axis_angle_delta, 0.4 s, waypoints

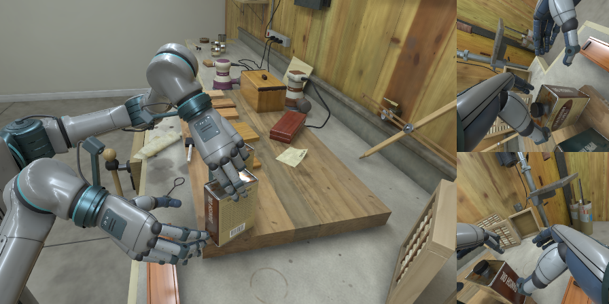R 541 71 211, 58 66 -48, 76 -65 1, 80, tips 14 0 122, 21 95 121, 4 95 123, -13 96 119, -27 95 102. L 586 179 231, 32 31 -89, -59 81 7, 84, tips 15 2 122, 24 -97 121, 6 -97 123, -9 -32 78, -19 -32 70. Camera 676 -215 557, -19 81 -55, 97 24 2

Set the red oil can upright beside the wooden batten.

right position: -0.7 -6.7 1.6; rotation: -0.02 0.05 -1.00 8.4; gripper: 8.0; thumb: 0.0 0.0 0.0; ring: 0.0 0.0 0.0; little: 0.0 0.0 0.0
left position: -0.4 -0.4 -0.1; rotation: 0.50 -0.74 0.46 14.5; gripper: 8.4; thumb: 0.1 0.0 0.0; index: 0.0 0.0 0.0; middle: 0.0 0.0 0.0; ring: 0.0 0.0 -0.1; little: 0.1 -0.1 0.0
